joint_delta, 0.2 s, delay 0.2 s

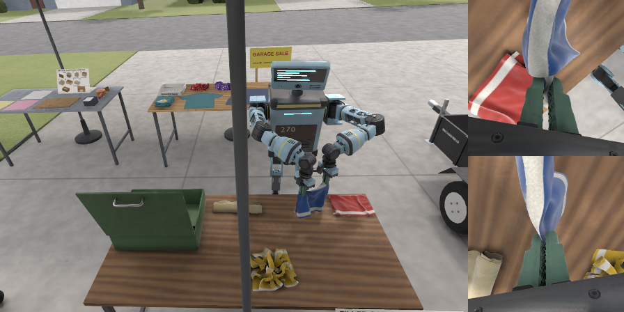R joints 107 1 -112 58 -74 77 111, 550 -19 217, 2 -4 -100, 84 54 0, 3. L joints 110 29 -109 98 -82 76 6, 457 126 219, -1 0 -100, -87 -49 0, 7. Torso joints 511. Base. Camera 1727 -293 1265, -83 -6 -56, -4 100 -5

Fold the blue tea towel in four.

R498485496459514512595497 L484489515403511521300497 B500500500
